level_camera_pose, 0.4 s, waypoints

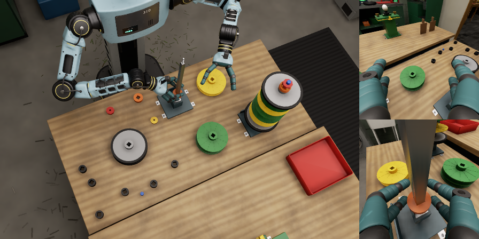R 116 1444 702, 86 50 0, 0 1 -100, 27, tips 19 -23 130, 19 20 129, -19 29 131, -19 -29 131. L 270 1295 669, -15 40 -90, -99 0 16, 112, tips 19 66 131, 19 -66 131, -19 -66 131, -19 66 131. Base. Camera 1589, 8 93 36, 100 -8 0
R529861425586550500500501400027t500500500i500500500m500500500r500500500 L567824417485540410401500516112t500500500i500500500m500500500r500500500 B500500500

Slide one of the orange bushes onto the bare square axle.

R529873425587550500500500400043t500490501i500512502m500503500r500497500 L567824417485539409401500517112
